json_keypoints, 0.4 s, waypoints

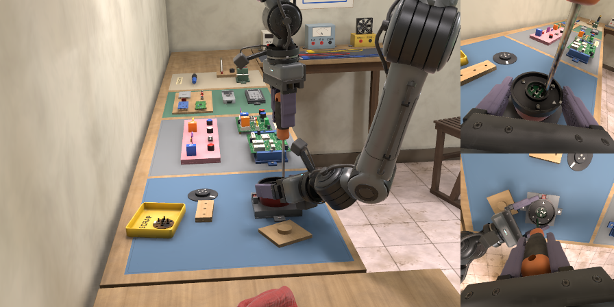R 330 44 212, -1 -1 -100, 29 -96 1, 33. L 343 37 57, 43 -85 -31, -89 -45 0, 81. Base. Camera 505 1181 544, -5 -94 -33, -100 6 -4
{"right": {"points": [331.4, 45.4, 332.4, 322.2, 69.0, 212.2, 337.6, 18.5, 212.7]}, "left": {"points": [291.3, 138.7, 94.7, 298.0, 14.2, 57.4, 387.7, 59.8, 57.1]}, "base": [0.0, 0.0, 0.000]}

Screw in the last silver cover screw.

{"right": {"points": [327.4, 25.3, 333.9, 309.6, 29.9, 213.7, 346.2, 15.0, 214.2]}, "left": {"points": [290.8, 139.1, 94.9, 301.4, 16.7, 57.4, 383.3, 58.3, 57.1]}, "base": [0.0, 0.1, 0.000]}
